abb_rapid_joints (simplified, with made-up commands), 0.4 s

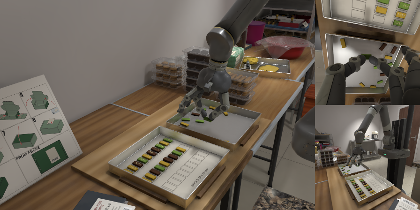R joints -13 15 -3 131 -6 32 -16, 479 74 116, 11 2 -99, 96 27 11, 7, tips 0 -17 175, 30 94 176, 0 14 177, -30 95 176. Torso joints 666. Camera -60 897 608, 63 -65 -43, -72 -69 -1
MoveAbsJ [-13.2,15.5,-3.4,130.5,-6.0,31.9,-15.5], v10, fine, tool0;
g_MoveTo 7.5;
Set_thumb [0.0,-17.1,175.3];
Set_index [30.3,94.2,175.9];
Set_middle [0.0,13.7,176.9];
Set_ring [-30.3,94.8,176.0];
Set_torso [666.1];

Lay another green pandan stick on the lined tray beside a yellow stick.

MoveAbsJ [-30.3,22.0,-7.3,126.4,-5.7,25.9,7.6], v300, fine, tool0;
g_MoveTo 0.0;
Set_thumb [0.0,-13.1,173.8];
Set_index [30.3,94.2,175.8];
Set_middle [0.0,8.3,174.9];
Set_ring [-30.3,94.5,176.1];
Set_torso [665.3];
